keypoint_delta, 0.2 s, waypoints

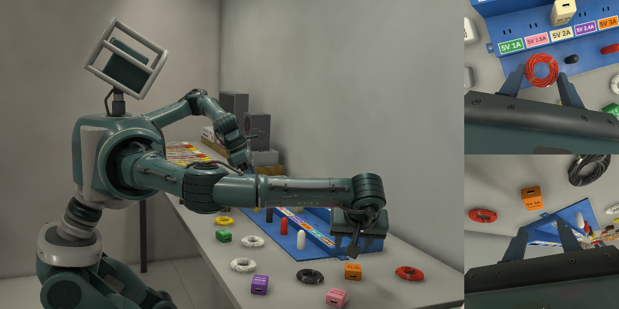R 273 383 957, 9 74 66, -99 0 14, 50. L 81 367 1392, 46 89 -6, -14 1 -99, 56. Base. Camera 463, 0 19 98, 100 -2 0

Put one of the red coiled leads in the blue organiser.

R496519494513491503515491512 L519502460488498491507500467 B500500500
